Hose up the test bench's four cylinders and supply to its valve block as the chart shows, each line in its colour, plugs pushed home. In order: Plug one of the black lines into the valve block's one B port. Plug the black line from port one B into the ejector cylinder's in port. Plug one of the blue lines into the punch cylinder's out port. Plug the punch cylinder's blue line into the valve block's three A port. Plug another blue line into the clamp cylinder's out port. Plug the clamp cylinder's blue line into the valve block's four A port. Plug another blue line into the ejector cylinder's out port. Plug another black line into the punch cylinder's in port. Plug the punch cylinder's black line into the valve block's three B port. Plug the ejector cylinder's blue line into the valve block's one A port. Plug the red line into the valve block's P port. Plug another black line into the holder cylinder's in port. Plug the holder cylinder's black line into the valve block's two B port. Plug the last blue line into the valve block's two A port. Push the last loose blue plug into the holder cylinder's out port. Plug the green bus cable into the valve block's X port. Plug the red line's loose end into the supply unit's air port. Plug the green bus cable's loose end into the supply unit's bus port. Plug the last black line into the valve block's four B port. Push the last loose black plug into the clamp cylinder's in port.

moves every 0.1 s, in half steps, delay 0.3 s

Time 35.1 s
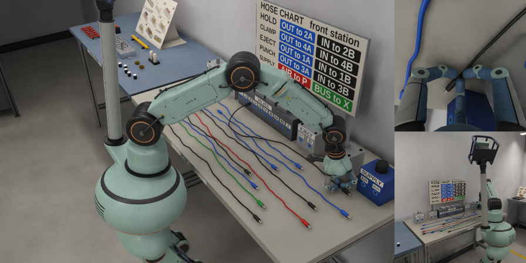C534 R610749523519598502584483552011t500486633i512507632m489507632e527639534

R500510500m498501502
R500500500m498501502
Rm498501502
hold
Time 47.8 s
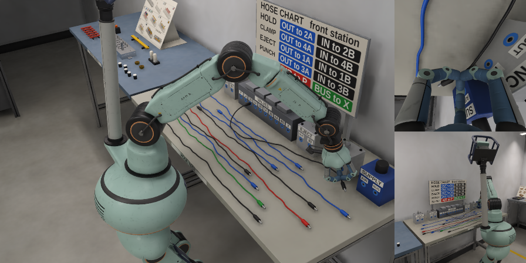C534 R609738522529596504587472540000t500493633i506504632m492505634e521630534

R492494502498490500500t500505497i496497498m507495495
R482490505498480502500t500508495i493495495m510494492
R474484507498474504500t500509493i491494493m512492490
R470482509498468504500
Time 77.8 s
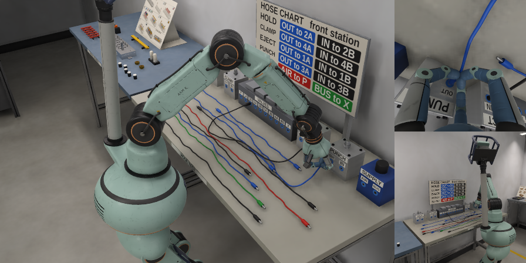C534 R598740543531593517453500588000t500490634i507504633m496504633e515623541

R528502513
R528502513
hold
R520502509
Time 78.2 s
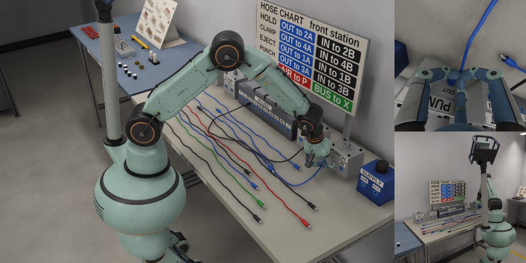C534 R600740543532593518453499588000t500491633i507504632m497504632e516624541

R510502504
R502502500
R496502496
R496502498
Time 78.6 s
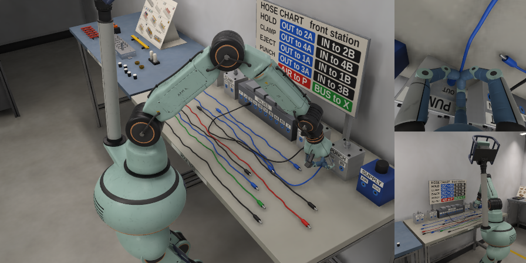C534 R600740543532593518453500588000t500491633i507504632m497504632e516624541

hold
R500500502
hold
hold
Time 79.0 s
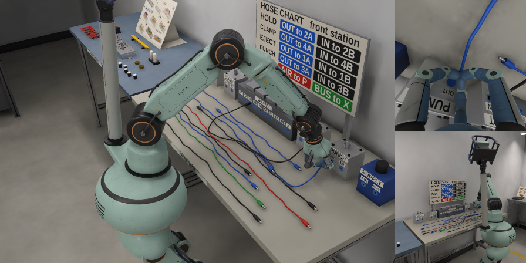C534 R599740543533593517453500588000t500491633i507504632m497504633e515623541

R498500500
Rt500519483i478487476m522486474
R498498498t500505493i493496491m506495490
R494492498t500492498i507504499m490504499
R486472498t500490499i511506500m486506500
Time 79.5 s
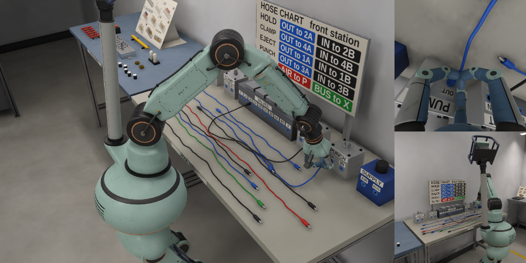C534 R599740543532593517453500588000t500491633i507504632m497504633e515623541

R474452503t500490500i512506502m485507501
R459452531500496502500t500495501i507504502m492504501
R446466562500492506500t500499501i502501501m498501501
R442484578498490508500
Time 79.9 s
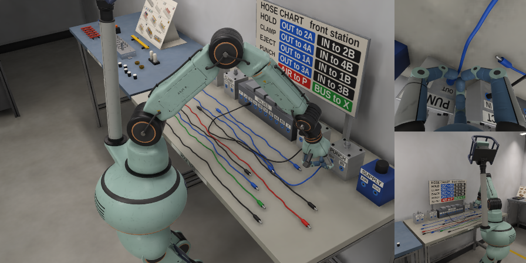C534 R597737542532593517453500588011t500484631i511507631m490506631e513621541

R439494586498490508500t500501500
R441498588500490506500
R441498588500490506500
R439500588500488508500
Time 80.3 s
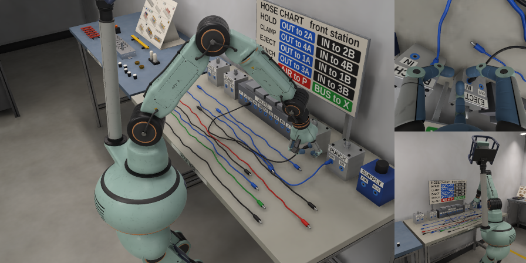C534 R586730554529594518449499586025t500479633i518510633m482510633e504613546

R441498588498488508500
R443498586498490508500
R441498588500490508500
R441498588500490508500
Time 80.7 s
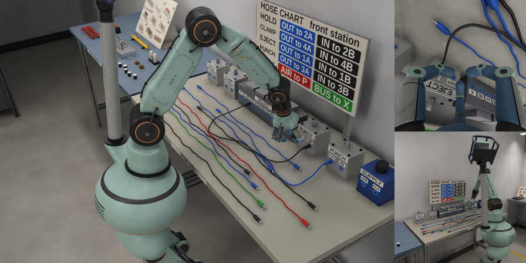C534 R572730573523595519442498582024t500480633i518510633m483510633e497608554

R441498588500490506500
R441498588500488506500
R441498588498488508500
R439498590498490508500
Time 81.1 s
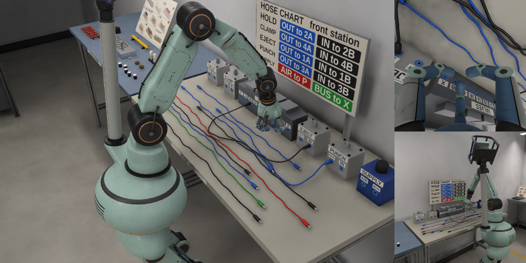C534 R559729593517597519436496577024t500480632i518510633m483510633e492606561

R441500588498490508500
R441498588500490508500
R441498588500490506500
R441500586498490506500
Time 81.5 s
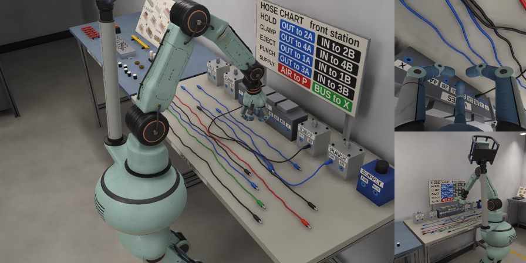C534 R546729612511598518431494572024t500480633i518510633m483510633e488606568

R441500588498488506500
R441500588498488506500
R441500590498490508500
R441502586498490508500
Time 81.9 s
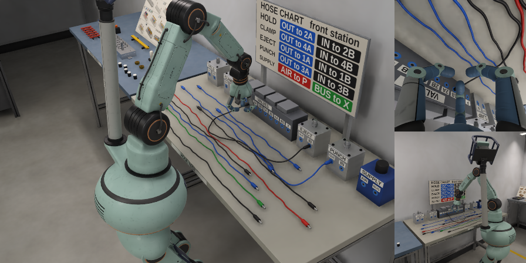C534 R534729629506598517426493567024t500480632i518510633m483510633e485607576

R443502584500490506500
R454502569500492504500
R466502551500494504500
R483502527
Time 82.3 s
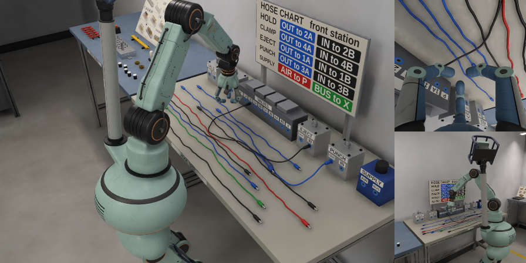C534 R519729651499599514421491560024t500480633i518510633m483510633e483611587

hold
hold
hold
R504520492500496500500
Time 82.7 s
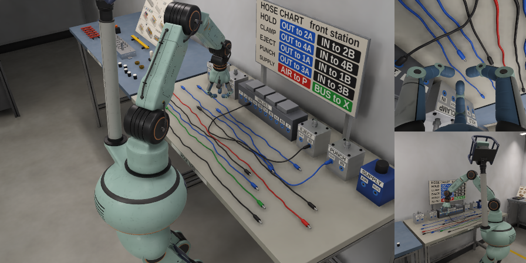C534 R511729662496599513419489557024t500480632i518510633m483510633e481615593

R508542484500492500500
R513558478500492502500
R513562476500490500500
R509554482
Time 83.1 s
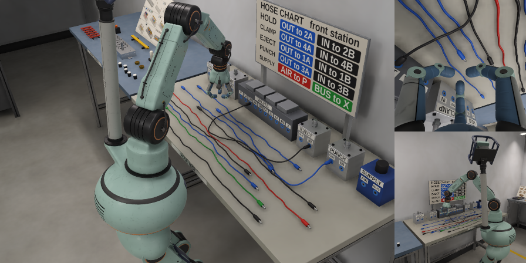C534 R511730662496599513418489557024t500480632i518510633m483510633e482615593

R504542490500496500500
R502534496
R500530498
R500518500
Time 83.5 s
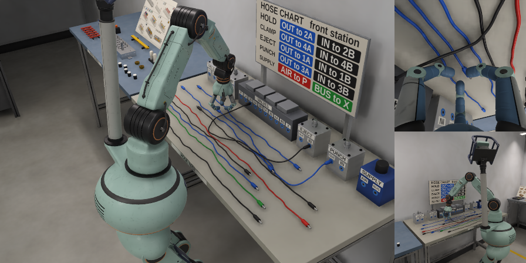C534 R513743658495599513415489551024t500480632i518510633m483510633e486620596

hold
hold
R498502500502502500500t500504501i496498500m505498500
R496502498
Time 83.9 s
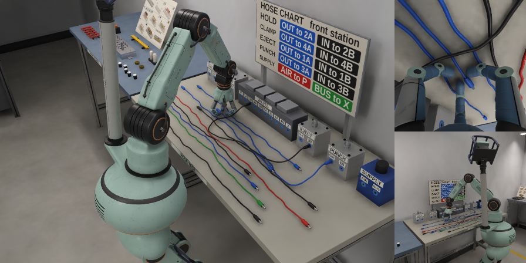C534 R514749657494599513414489550024t500480632i518510633m483510633e488623599

Rt500505500i495498500m505497500
R494504500t500505500i495497500m505497500
Rt500505500i496497500m505497500
R496502500t500505500i496497500m505497500
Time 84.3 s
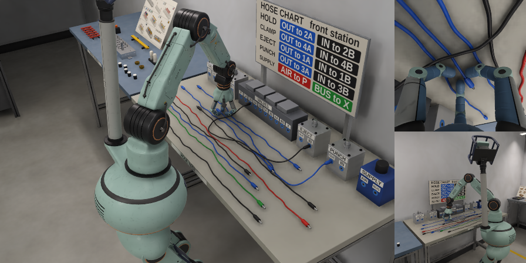C534 R514749657495599513414489550018t500482633i515509633m486508633e488623598

Rt500505500i495497500m505497500
R498504500t500505499i495497499m505497499
Rt500506499i494497499m506497499
Rt500501499i498499498m506498499
